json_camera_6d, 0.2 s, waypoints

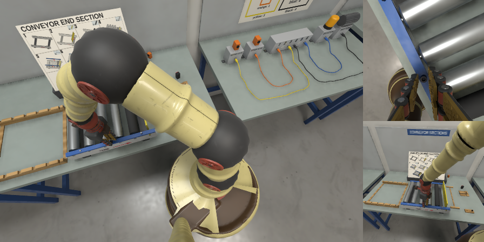R -351 96 841, 0 44 90, 9 -89 44, 19. Base. Camera 905, 0 -44 -90
{"arm": {"position": [-0.351, 0.096, 0.841], "rotation": [-0.996, -0.085, 0.040, 0.093, -0.892, 0.443], "gripper": 0.019}, "base": [0.000, 0.000, 0.000]}

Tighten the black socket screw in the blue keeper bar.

{"arm": {"position": [-0.351, 0.094, 0.837], "rotation": [-0.955, 0.267, -0.131, -0.297, -0.856, 0.423], "gripper": 0.019}, "base": [0.000, -0.001, 0.000]}
